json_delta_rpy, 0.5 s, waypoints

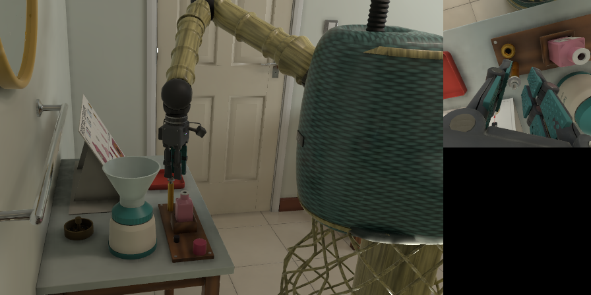R 519 -150 149, -1 -1 -100, 35 94 -1, 27. Camera 526 1056 678, -11 -93 -35, -99 9 6

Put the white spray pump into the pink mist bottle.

{"arm": {"position": {"x": 0.1, "y": 0.4, "z": -12.0}, "rotation": {"roll": 0.0, "pitch": -0.1, "yaw": 0.0}}}
